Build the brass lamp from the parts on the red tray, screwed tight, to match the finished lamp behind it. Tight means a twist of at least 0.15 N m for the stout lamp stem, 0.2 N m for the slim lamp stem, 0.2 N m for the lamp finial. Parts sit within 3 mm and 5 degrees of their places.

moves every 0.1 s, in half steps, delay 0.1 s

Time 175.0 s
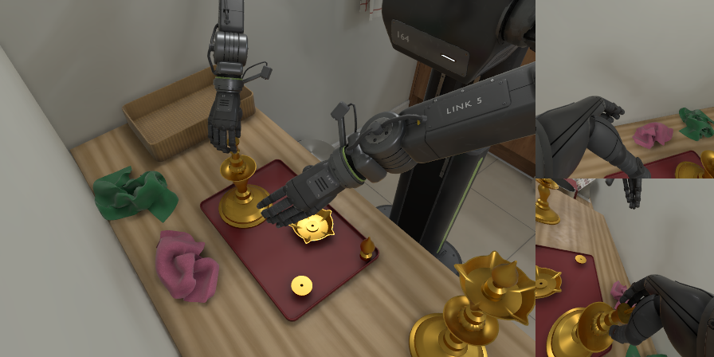C548 R466652415499600502492502400035t512515604i518563605m503563605r490564602l477566592e478581506 L495629357457577548575500566081t513510603i518411604m503411605r489410602l476412586e594557338

R501498501497382497500
R504496502497374497500
R506496500496372496500e490544422
R504496499497370497500
R504498499497382497500e495512392
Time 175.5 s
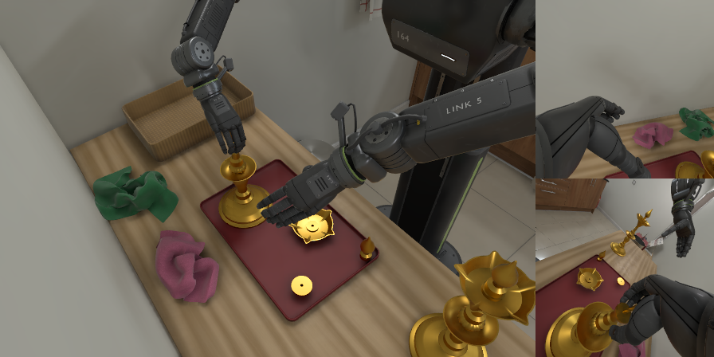C548 R466652415499600500572501431035t512515604i517563605m503563605r490564602l477566592e476591495 L495629357457577548575500566081t513510603i518411604m503411605r489410602l476412586e594557338

R506498500500420497500
R504498502501458499500
hold
hold
R503498503
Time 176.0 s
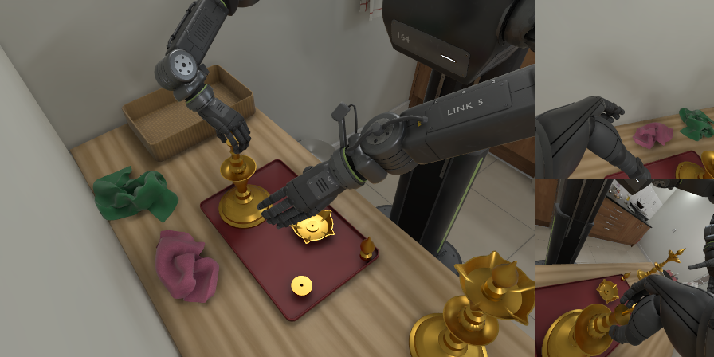C548 R466652415500600500592500460035t512515604i517563605m503563605r490564602l477566592e476591486 L495629357457577548575500566081t513510603i518411604m503411605r489410602l476412586e594557338

Rt500501500i500499500m500499500r500499500l500498500
Rt500505500i500495500m500495500r500496500l500494500
R503500500500502500500
Ri500495500m500495500r500496500l500495500
Rt500499500i500495500m500495500r500496500l500495500
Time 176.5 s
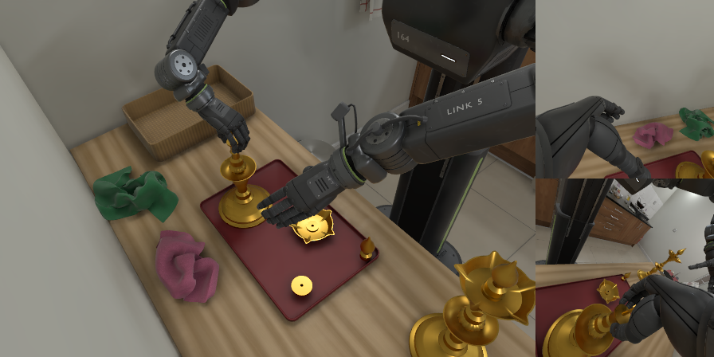C548 R466652415500600500592500460026t512519604i517558605m503558605r490559602l477559592e476591486 L495629356457577548575500566081t513510603i518411604m503411605r489410602l476412586e594557338

R503498503500504500500i500495500m500495500r500496500l500495500
R503498503500506500500i500499500m500494500r500496500l500495500
R501498501500534500500t501503500i500498499m500499499r500493500l500496500
R501498501500572500500t501508499i500496499m501499499
R501498501499604501500t501512498i500494498m501498498e502484584
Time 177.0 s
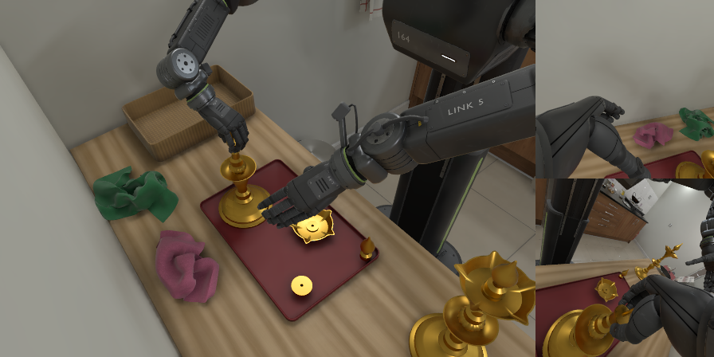C548 R466652414499600501583501445024t513519604i517555605m503555605r490551602l477553592e476591490 L495629356457577548575500566081t513510603i518411604m503411605r489410602l476412586e594557338

R503498503499620501500m500497499
R504496502497624500500t501510498i500492498m500495498r500499500l500498500e511458575
R504496499496622498500m500494498
R504496499496616498500t502508498
R506496500496608498500e508448514
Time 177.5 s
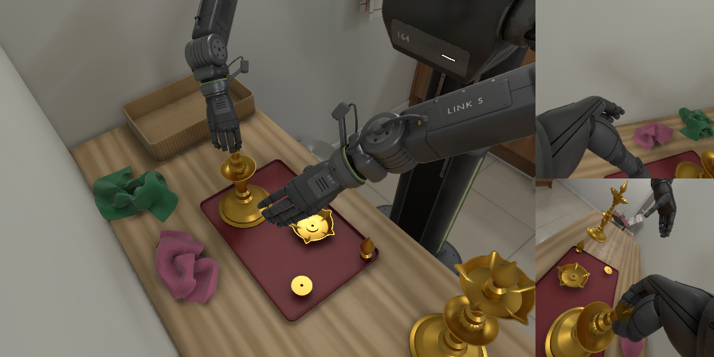C548 R466653415499600502512502401020t512522604i518555605m503555605r490550602l477551592e478582504 L495629357457577548575500566081t513510603i518411604m503411605r489410602l476412586e594557338

R507496499496602498500e504492516
R507496499494606500500e500528511
R504494499496616501500
R501492499496626504500
R500492497496630504500e488514429
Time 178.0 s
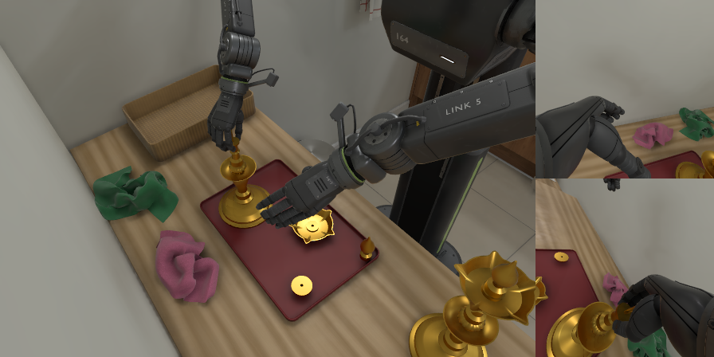C548 R466653414501600502438502422019t512523603i518554605m503555605r490549602l477551592e477584504 L495629357458577548575500566081t513510603i518411604m503411605r489410602l476412586e594557338

R500492497496630504500e489494409
R501492499498624504500e495466387
R501492499498592504500t503508499e500462407
R503492500501552504500e503470436
hold
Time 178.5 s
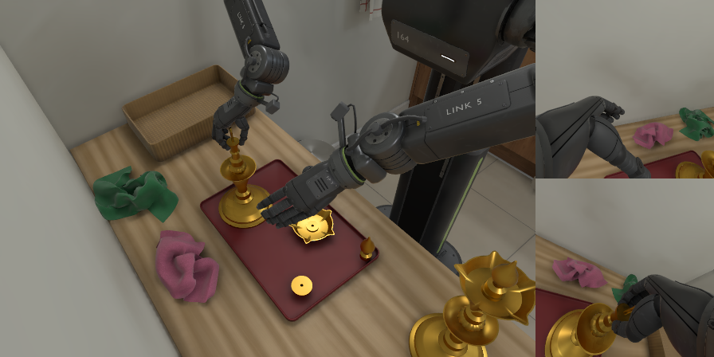C548 R466653414500600499401500486019t512522604i518554605m503554605r490549602l477551592e476580487 L495629356458577548575500566081t513510603i518411604m503411605r489410602l476412586e594557338

hold
hold
hold
Rt501505499i499496499m500498499
R503494500500492500500t500501500i500499500m500499500e501486501
R503494500500458500500t500499500i500501500m500501500r500501500l500501500e502484526
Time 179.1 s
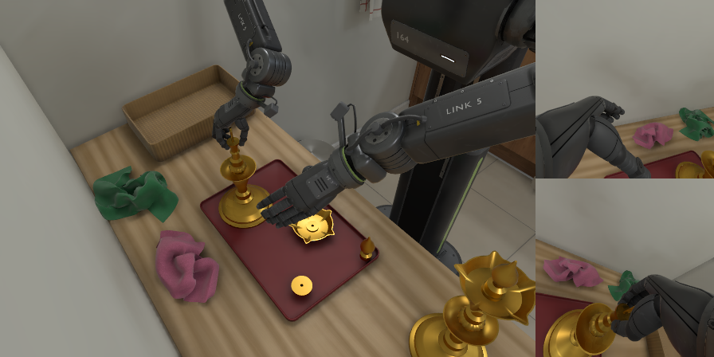C548 R466653414500600500401500488020t513522604i518555606m503555606r490549602l477551592e477579486 L495629357458577548575500566081t513510603i518411604m503411605r489410602l476412586e594557338

R504494502500420500500t500498500i500501500m500502500r500502500l500502500
R506496503500390500500t500498500i500502500r500503500l500503500
R505498506500376500500t500498500i500502500m500502500r500504500l500503500
R504498507500372500500t500494500i500507500m500507499r500509500l500509500e508516578
R503498506499372501500t500496500m501507499r500510500l500510500e507518560
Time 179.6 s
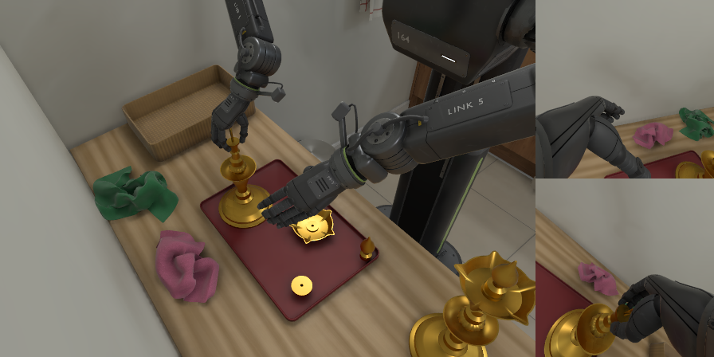C548 R467652414501600502434502425029t513518605i518559606m503560606r490555602l476556592e478577501 L495629357457577548575500566081t513510603i518411604m503411605r489410602l476412586e594557338

R501498504497380500500r500509500l500510500
R499498501496390501500m500501500e501520516
R497496500496394501500
R500496500497390500500
R501496501497382497500
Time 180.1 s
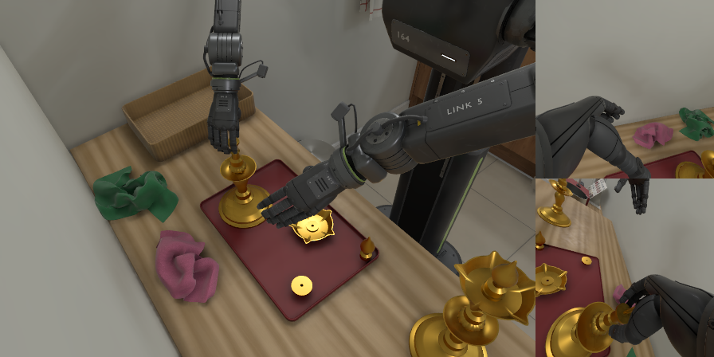C548 R466652415498600502502502400036t513515604i518564606m503564605r490564602l476566592e478583505 L495629356457577548575500566081t513510603i518411604m503411605r489410602l476412586e594557338

R504498502496376496500
R506498500496372496500e488544418
R506498500497370497500
R504496499499386499500e496512397
R506498500500424497500
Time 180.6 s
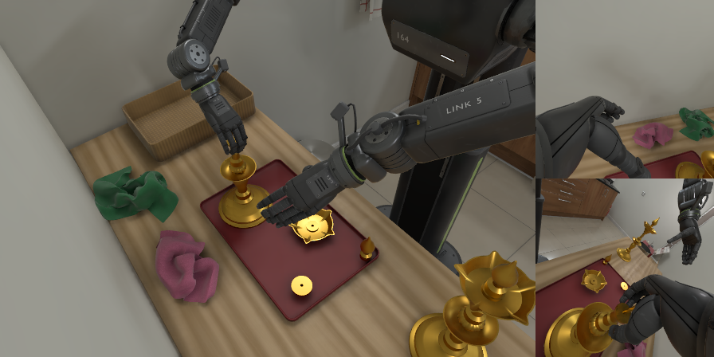C548 R466652415499600499579501439036t513515604i518564606m503564605r490564602l476566592e476592491 L495629357457577548575500566081t513510603i518411604m503411605r489410602l476412586e594557338

R504498502501462499500
hold
hold
hold
hold
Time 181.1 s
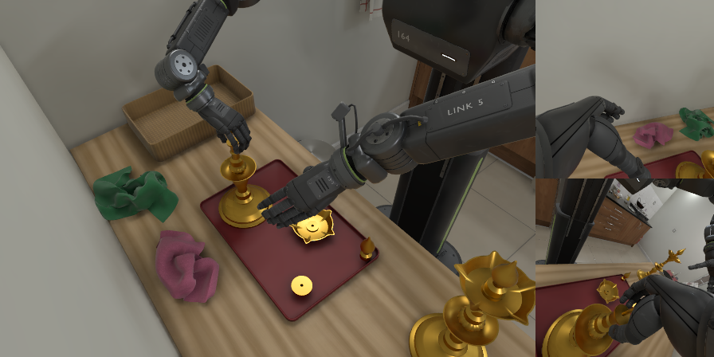C548 R466652415500600499592500460036t513515604i518564606m503564605r490564602l476566592e476592486 L495629357457577548575500566081t513510603i518411604m503411605r489410602l476412586e594557337

hold
Rt500505500i499494500m500496500r500496500l500495500
Rt500506500m500495500r500495500
R504498502500502500500i500493500m500495500l500495500
Rt500505500i500493500m500495500r500496500l500495500
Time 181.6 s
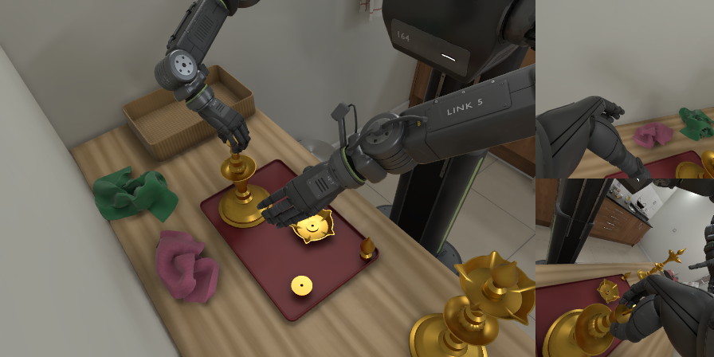C548 R466652415500600500592500460027t513519605i517558606m503560605r490559602l476561592e476591486 L495629356457577548575500566081t513510603i518411604m503411605r489410602l476412586e594557337

R503498500500504500500t500499500i500493500m500495500r500496500l500495500
R503498500500512500500i500498499m500495500r500496500l501495500
R503498500500546500500t500504499i500496499m500500499r500494500l501493500
R501500501500582500500t501510498i500494498m500500499r500493500e501488568
R503498503499610501500t501515497i500492498m500500499
